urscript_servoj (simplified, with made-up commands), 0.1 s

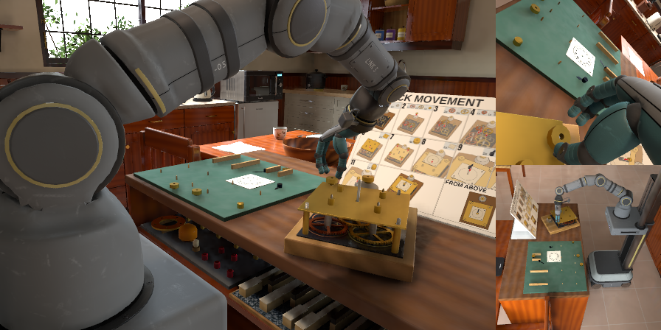R joints 15 55 24 60 19 61 -88, 601 82 114, 0 -1 -100, 23 97 0, 31, tips 12 18 104, 20 61 105, 5 62 106. Torso joints 592. Base. Camera -28 -344 323, 65 71 -26, 74 -67 1
servoj([0.2657, 0.9665, 0.4196, 1.0432, 0.3280, 1.0615, -1.5278])
rq_move(157)
set_thumb([0.012, 0.018, 0.104])
set_index([0.020, 0.061, 0.105])
set_middle([0.005, 0.062, 0.106])
set_torso([0.592])
set_base([0.000, 0.000, 0.0000])

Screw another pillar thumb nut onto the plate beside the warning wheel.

servoj([0.2263, 1.1274, 0.4354, 0.7897, 0.2642, 1.2905, -1.6683])
rq_move(156)
set_thumb([0.013, 0.018, 0.104])
set_middle([0.005, 0.061, 0.105])
set_base([0.000, 0.000, -0.0001])
